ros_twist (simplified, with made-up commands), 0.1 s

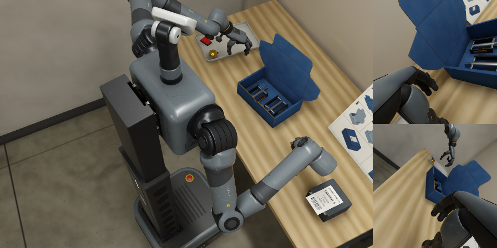R 392 -321 951, 16 3 -99, 36 93 9, 50, tips 17 14 124, 27 80 125, 6 80 125, -16 80 121. L 549 262 929, -1 -2 -100, -84 53 0, 59, tips 17 -9 124, 27 -84 125, 6 -85 124, -13 -40 67. Base. Camera -283 -660 2219, 27 47 -84, 83 -55 -5

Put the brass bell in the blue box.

right_twist: {linear: {x: 0.000, y: 0.000, z: 0.000}, angular: {x: 0.00, y: 0.00, z: 0.00}}
right_gripper: {position: 0.050}
right_thumb: {thumb_x: 0.000, thumb_y: 0.000, thumb_z: 0.000}
right_index: {index_x: 0.000, index_y: 0.000, index_z: 0.000}
right_middle: {middle_x: 0.000, middle_y: 0.000, middle_z: 0.000}
right_ring: {ring_x: 0.000, ring_y: 0.000, ring_z: 0.000}
left_twist: {linear: {x: 0.042, y: 0.100, z: -0.005}, angular: {x: 0.00, y: 0.00, z: 0.70}}
left_gripper: {position: 0.060}
left_thumb: {thumb_x: 0.000, thumb_y: 0.000, thumb_z: 0.000}
left_index: {index_x: 0.000, index_y: 0.000, index_z: 0.000}
left_middle: {middle_x: 0.000, middle_y: 0.000, middle_z: 0.000}
left_ring: {ring_x: 0.000, ring_y: 0.000, ring_z: 0.000}
cmd_vel: {linear: {x: 0.000, y: 0.000}, angular: {z: 0.00}}
